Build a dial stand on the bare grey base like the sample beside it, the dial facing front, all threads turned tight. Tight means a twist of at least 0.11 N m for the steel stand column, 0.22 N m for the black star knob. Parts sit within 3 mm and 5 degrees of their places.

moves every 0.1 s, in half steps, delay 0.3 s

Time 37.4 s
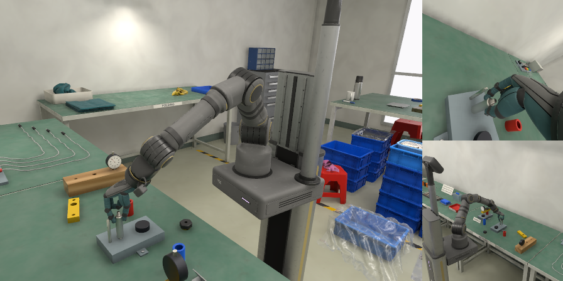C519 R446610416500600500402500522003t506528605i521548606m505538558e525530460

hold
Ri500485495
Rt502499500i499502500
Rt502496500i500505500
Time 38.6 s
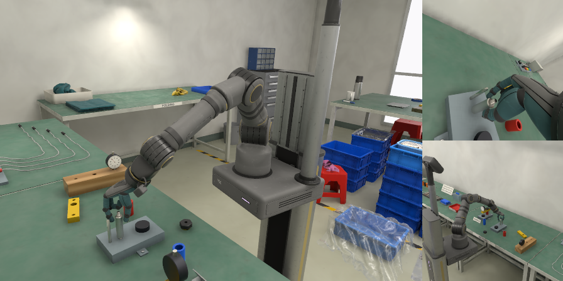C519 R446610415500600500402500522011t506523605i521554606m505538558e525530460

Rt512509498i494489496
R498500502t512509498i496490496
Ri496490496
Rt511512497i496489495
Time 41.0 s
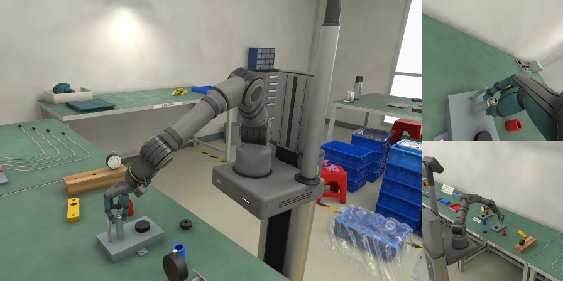C519 R446610416500600500402500522000t504530605i523546605m505538558e525530460

Rt511513495i495488494
hold
Rt510516495
Ri500486495
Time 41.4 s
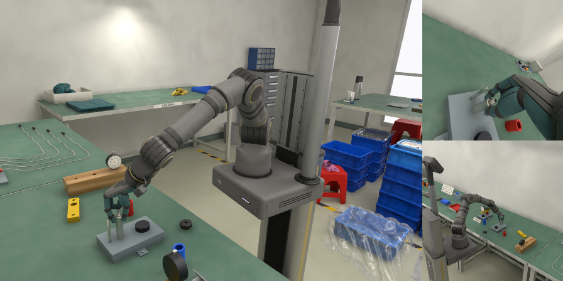C519 R446610416500600500402500522004t507527605i520549606m505538558e525530460

Rt507517494
Rt503499499i498503500
Rt502496499i497505500
Rt501496500i499505500
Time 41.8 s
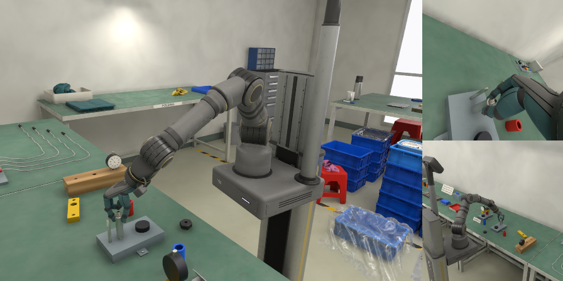C519 R446610416500600500402500522006t512526605i515550606m505538558e525530460

R500500502t496498500i504502500
Rt490501500i509499500
Rt487505500i511496500
Rt491506500i508494500
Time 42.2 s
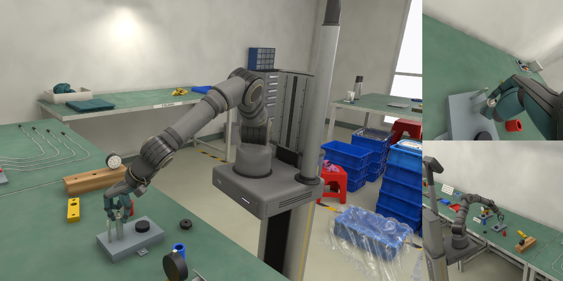C519 R446610415500600500402500522011t514523604i513555606m505538558e525530460

Rt499509500i501492499
Rt507513498i495487496
Rt511514497i493485495
Rt512508498i495490496
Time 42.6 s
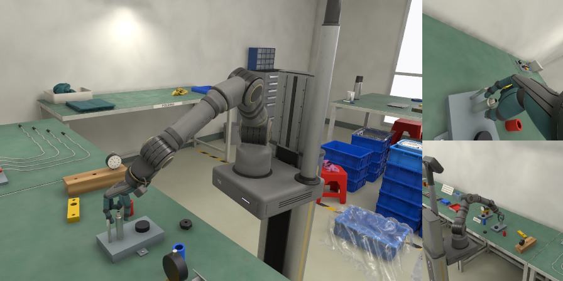C519 R446610415500600500402500522007t502525605i524552606m505538558e525530460

hold
Ri495490495
Rt511511497i495489495
Rt511512496
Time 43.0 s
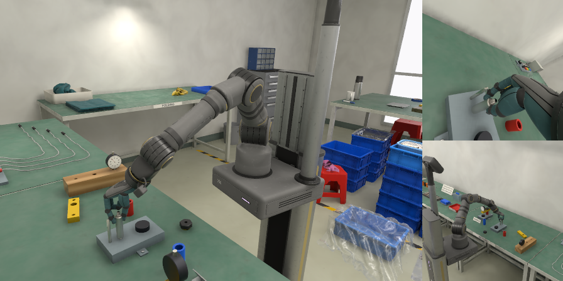C519 R446610416500600500402500522000t504531604i522547606m505538558e525530460

Rt510514495
Ri498486494
Rt509516494
hold
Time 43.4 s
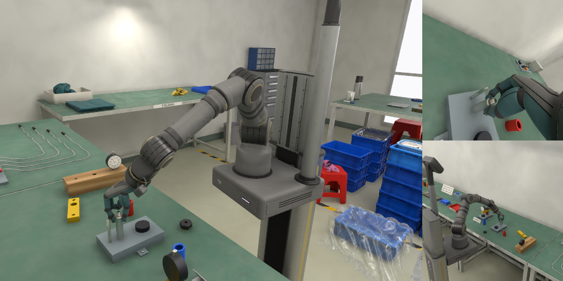C519 R446610416500600500402500522004t508527605i518550606m505538558e525530460

Rt504499500i498501500
Rt503496500i498504500
Rt502496500i498504500
Rt498497500i502503500
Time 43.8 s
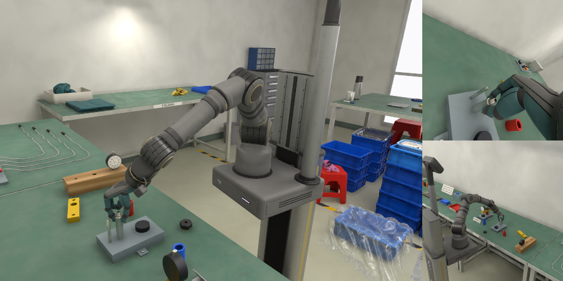C519 R446610416500600500402500522006t512526605i514551606m505538558e525530460

Rt491500500i507500500
Rt487503500i511497500
Rt488505500i510495500
Rt496507499i504493499
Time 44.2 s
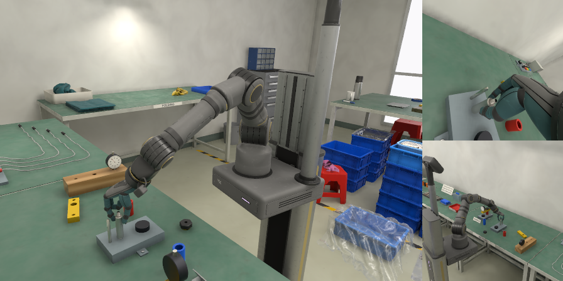C519 R446610415500600500402500522012t514522605i513555606m505538558e525530460

Rt505511498i497489497
Rt511515497i494486495
Rt513510498i495489496
hold
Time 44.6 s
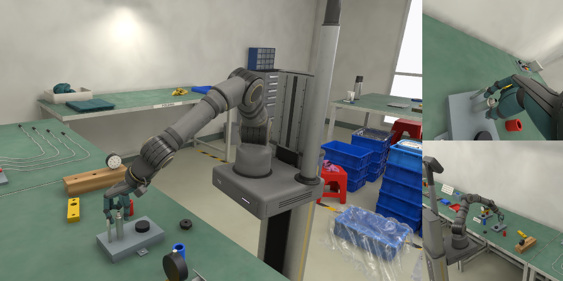C519 R446610415500600500402500522006t501526605i525550606m505538558e525530460

Ri495489496
Rt511511497
Rt511512496i494488495
Rt511513495
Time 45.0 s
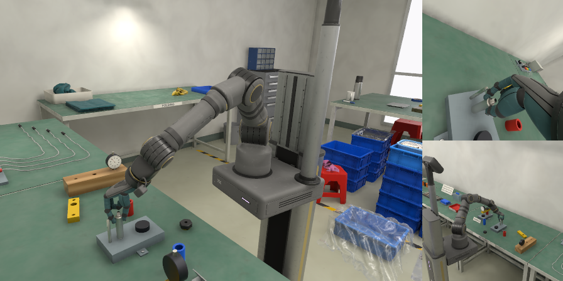C519 R446610416500600500402500522001t505529605i523547605m505538558e525530460

Ri496487494
Ri498486494
Rt508516494
Rt504500500i498501500
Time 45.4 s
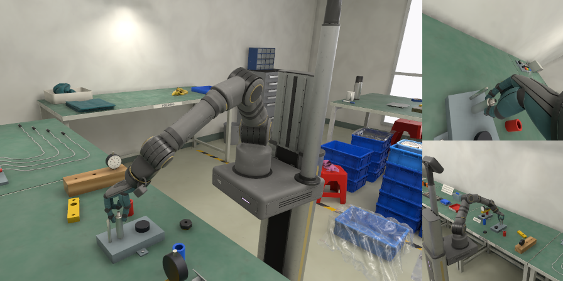C519 R446610415500600500402500522005t508527605i517550606m505538558e525530460

Rt503498500i500503500
Rt502496500i500505500
Rt499497500
Rt494498500i505501500
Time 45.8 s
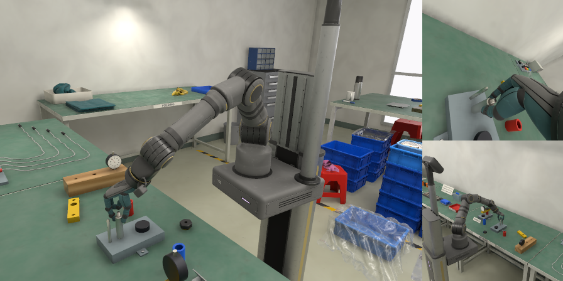C519 R446610416500600500402500522007t514525605i513551606m505538558e525530460

Rt489502500i510498500
Rt488505500i512495500
Rt493507499i507494499
Rt501510499i500491498
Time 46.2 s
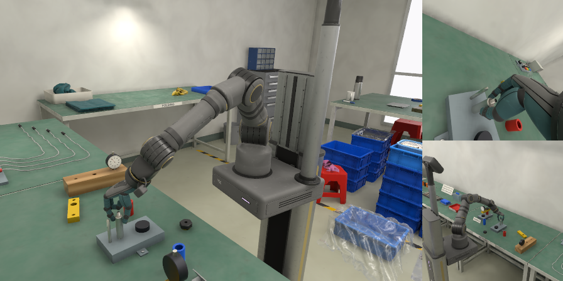C519 R446610415500600500402500522012t513522605i514555606m505538558e525530460

Rt508513498i494487496
Rt510514497i493485495
Rt512509498i495490496
Rt512509498i495490496
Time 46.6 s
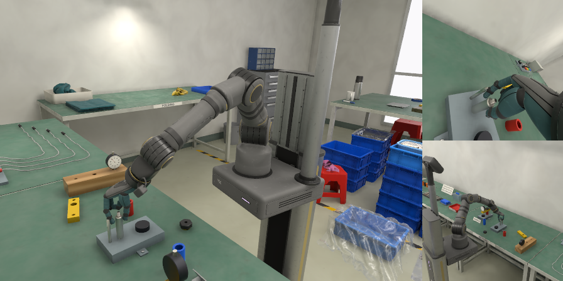C519 R446610416500600500402500522003t503528605i525549605m505538558e525530460

Rt512510497
Ri495489495
Rt511513496
Rt510514495i496487495
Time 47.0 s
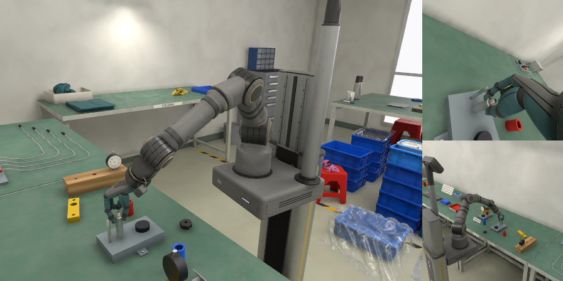C519 R446610416500600500402500522001t505529605i522547605m505538558e525530460

Rt510515494
hold
hold
Rt502499500i498502500
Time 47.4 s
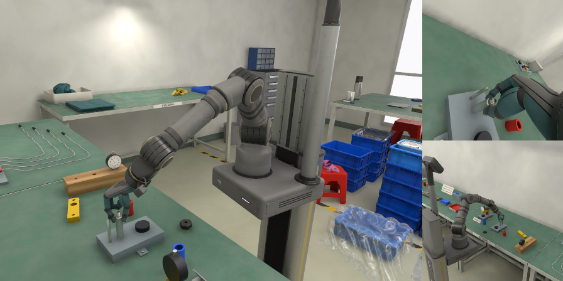C519 R446610416500600500402500522005t509527605i517550606m505538558e525530460

Rt502496500i498505500
Rt501496500
Rt497497500i503503500
R498500502t490500500i508499500
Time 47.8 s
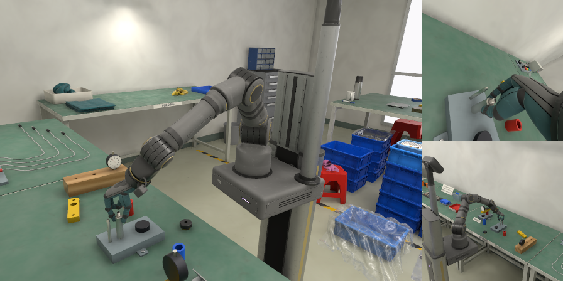C519 R446610416500600500402500522007t513525605i514551606m505538558e525530460

Rt487504500i511496500
Rt490506499i509494499
Rt498508499i503493498
Rt506512499i496489497
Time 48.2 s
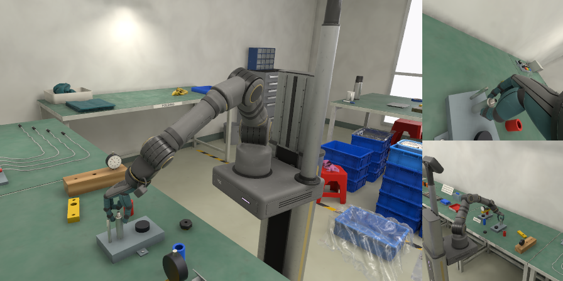C519 R446610415500600500402500522013t511522605i517555606m505538558e525530460

Rt510514498i493486496
Rt512510499i495489497
Rt512509498i496490496
Rt512510497i496490495
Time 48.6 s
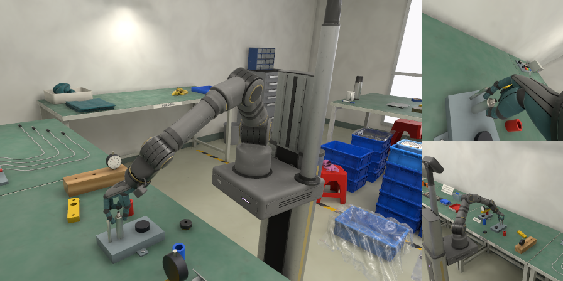C519 R446611416500600500402500522001t503529604i523547605m505538558e525530460

Ri495489495
Rt511513496
Rt511514495
Ri497487495
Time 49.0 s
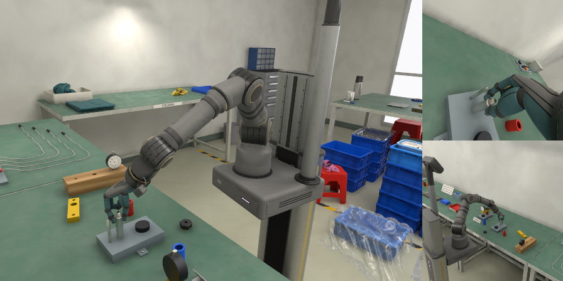C519 R446610416500600500402500522002t506528605i521548605m505538558e525530460

hold
Rt509516495
Rt505500500i497501500
Rt504497500i498504500
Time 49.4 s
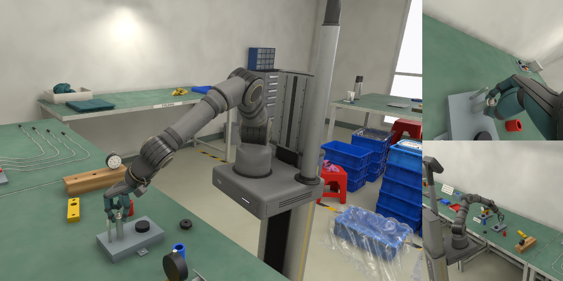C519 R446610416500600500402500522005t508526605i518549606m505538558e525530460

Rt503496499i498505499
Rt499497499i501503499
Rt492499500i506501500
Rt488503500i511498500
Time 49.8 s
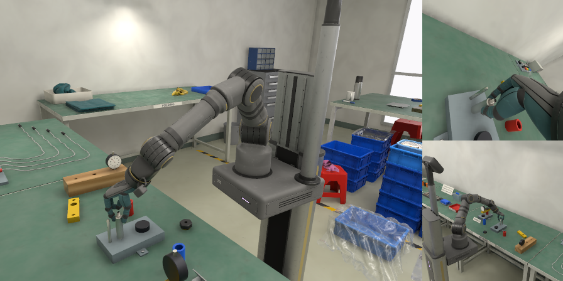C519 R446610416500600500402500522009t513524605i513552606m505538558e525530460

Rt488506500i511495500
Rt495507500i506494500
Rt503510499i498490498
Rt509514498i493486496
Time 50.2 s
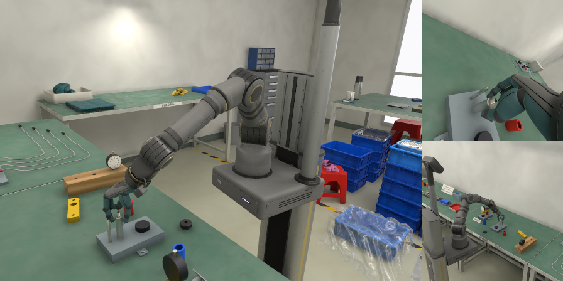C519 R446611415500600500402500522012t508522605i519554606m505538558e525530460

Rt510514497i493486495
Rt512509498i495490496
Rt512510498
Rt512511497
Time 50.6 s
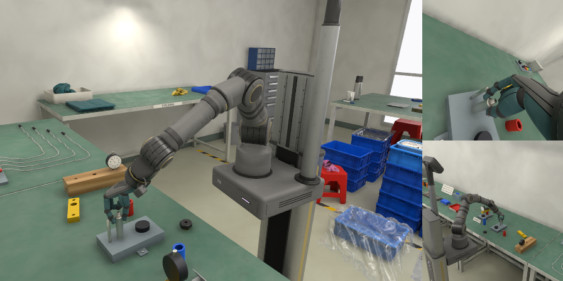C519 R446611416500600500402500522000t503530605i523547605m505538558e525530460

Rt511512496i496489495
Rt511513495i496488494
Rt511514495i496487494
hold
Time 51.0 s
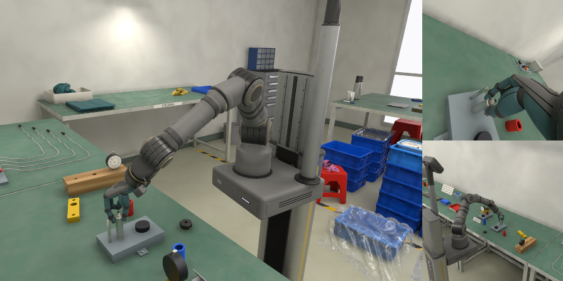C519 R446610416500600500402500522003t506528605i521548606m505538558e525530460

Rt508516495i499486495
hold
Rt502499499i499503500
Rt502496499i499505500
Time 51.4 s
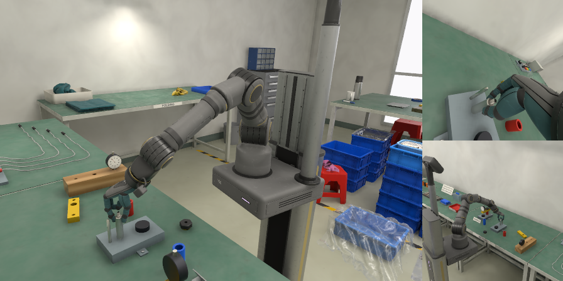C519 R446611416500600500402500522006t512526605i515550605m505538558e525530460

Rt501496500i500505500
Rt495498500i504502500
Rt489501500i509499500
Rt487505500i511496500
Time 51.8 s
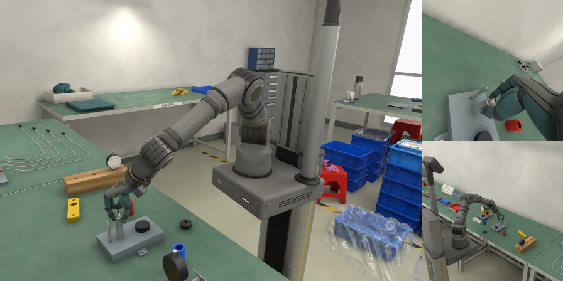C519 R446610416500600500402500522009t514524605i513553606m505538558e525530460

Rt491506500i508494500
Rt500509500i502492499
Rt508513498i496487496
Rt511514497i493485495
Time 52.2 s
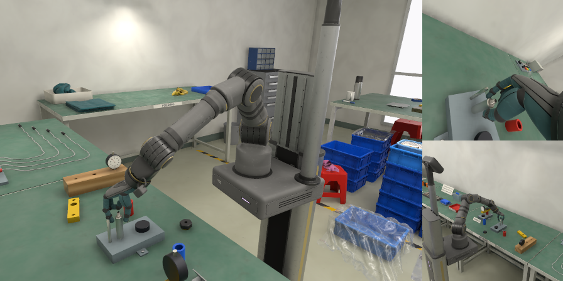C519 R446610415500600500402500522010t505523605i521554606m505538558e525530460

Rt512509498i494490496
Rt512509498
Rt512510497
Rt511512496i496489495
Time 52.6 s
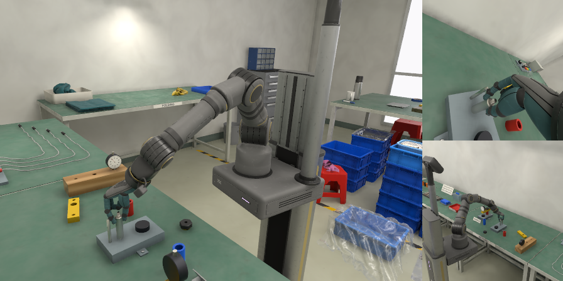C519 R446611416500600500402500522000t504530605i523546605m505538558e525530460

Rt511514496
Rt510515495i496487494
hold
R500500500t508516494
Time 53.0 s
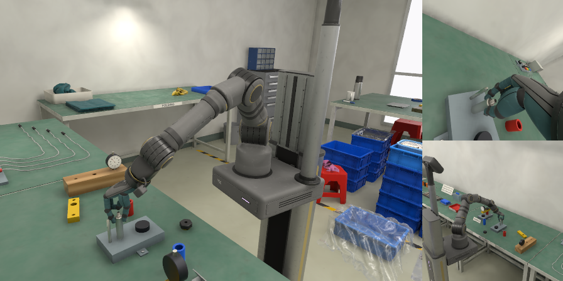C519 R446610416500600500402500522004t507527605i520548606m505538558e525530460

Ri500486495
Rt502500499i498502500
Rt502496499i499505500
hold
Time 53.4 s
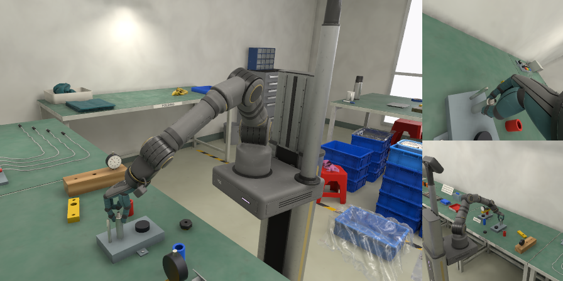C519 R446611416500600500402500522006t512526605i514550606m505538558e525530460

Rt497497500i502503500
Rt491500500i507500500
Rt488503500i511497500
Rt489505500i510495500
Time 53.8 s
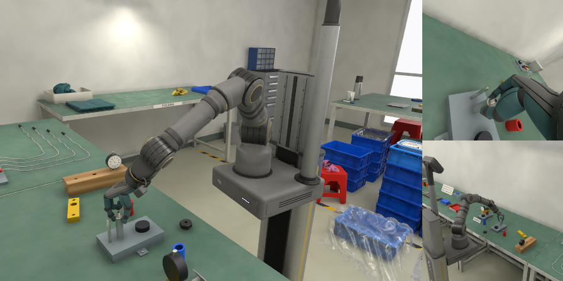C519 R446611415500600500402500522011t515523604i513554606m505538558e525530460

Rt496507500i504493499
Rt504511499i497489497
Rt510515498i493486496
Rt512510499
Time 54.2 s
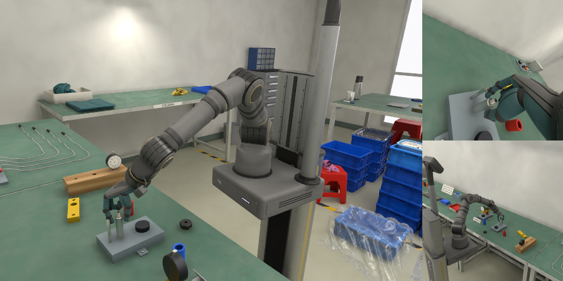C519 R446611415500600500402500522009t503524604i523553606m505538558e525530460

hold
Rt512510498i497490496
Rt511511496i496489495
Rt511512495i496488494
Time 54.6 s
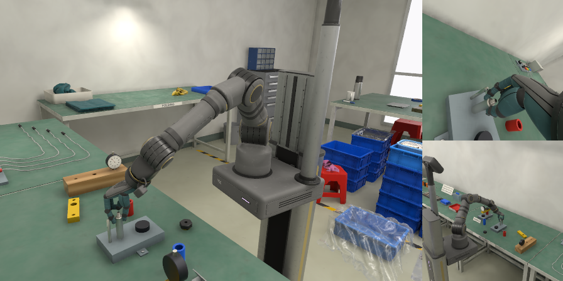C519 R446610415500600500402500522001t504529605i521548606m505538558e525530460

Rt511513495i496487494
hold
Rt508516495i498486495
Rt507516495
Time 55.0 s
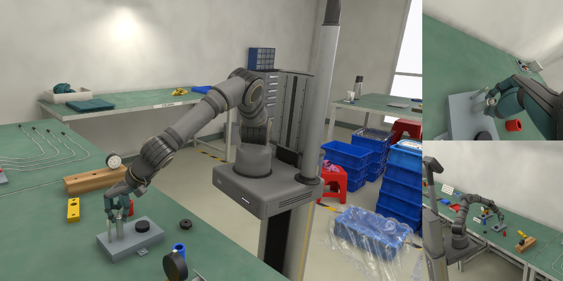C519 R446611416500600500402500522004t508527605i519549606m505538558e525530460

Rt503500500i498501500
Rt502498500i499503500
Rt502496500i500504500
Rt500497499
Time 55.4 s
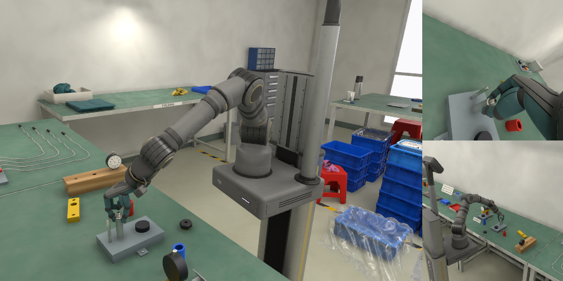C519 R446611416500600500402500522006t513526605i513551606m505538558e525530460

Rt494498499i505501499
Rt489502500i510498500
Rt487505500i511496500
Rt493507500i507494500
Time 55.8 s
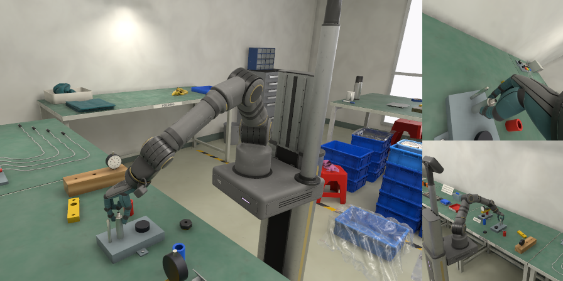C519 R446611415500600500402500522011t515523605i513555606m505538558e525530460

Rt501510499i500491498
Rt509513498i495487496
Rt511514497i494486495
Rt512509498i495490496
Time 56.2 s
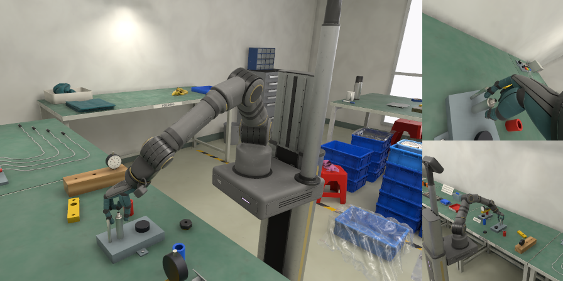C519 R446611415500600500402500522006t502526605i524551606m505538558e525530460

hold
Rt511510497i494489495
Rt511511497
Rt511513496i495488495
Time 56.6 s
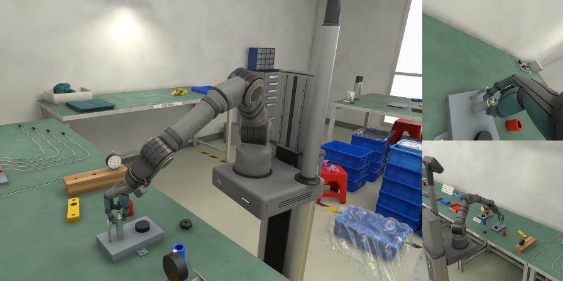C519 R446611416500600500402500522000t505530605i523546605m505538558e525530460

Rt511514495
Ri497487495
Rt509516494
hold
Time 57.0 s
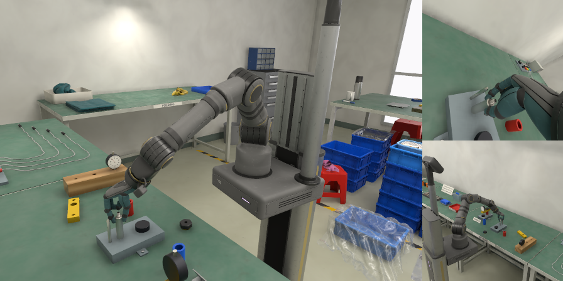C519 R446611415500600500402500522004t507527605i519549606m505538558e525530460

Rt504499500i498502500
Rt503496500i498505500
Rt502496500
Rt496497499i503503499
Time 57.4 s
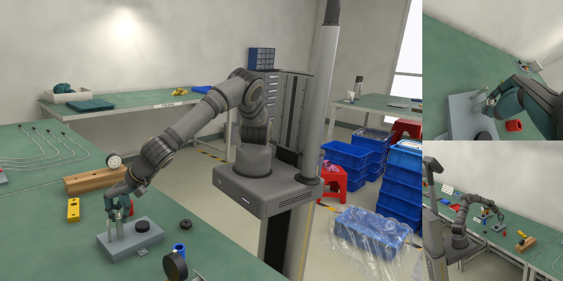C519 R446611416500600500402500522006t512526605i514550606m505538558e525530460

Rt490500500i508500500
Rt487504500i511496500
Rt490506500i509494500
Rt498508500i503492499
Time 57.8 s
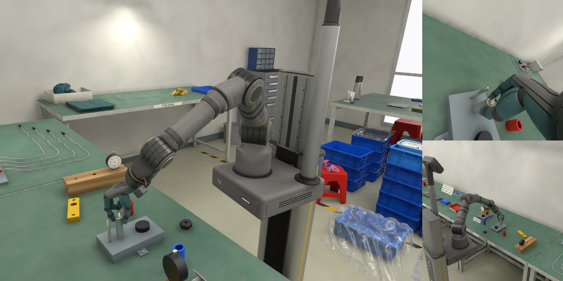C519 R446611415500600500402500522012t514522605i513555606m505538558e525530460

Rt506512499i496489497
Rt511515497i494486495
Rt512509498i494489496
Rt512509498
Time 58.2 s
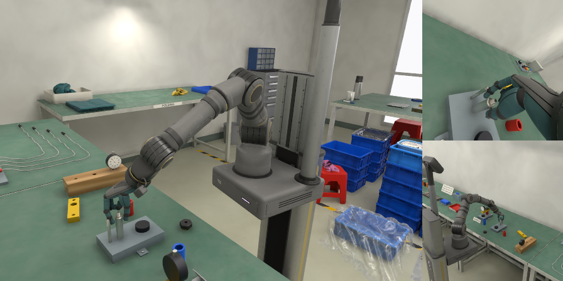C519 R446611415500600500402500522004t502527605i525550606m505538558e525530460

hold
Rt511512496
Ri497488495
Rt510514495i496487494
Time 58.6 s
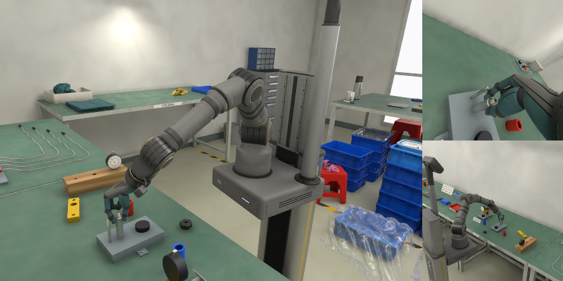C519 R446611416500600500402500522002t506529605i521548606m505538558e525530460

Rt510515495
hold
Rt508516494
Rt503500499i498501500
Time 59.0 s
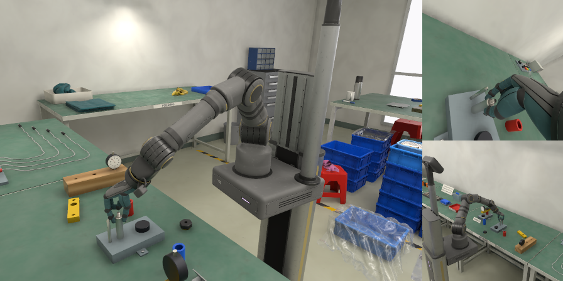C519 R446611416500600500402500522005t508527605i518550606m505538558e525530460

Rt502497499i498504500
Rt502496500i499505500
Rt498497500i501503500
Rt492499500i506501500
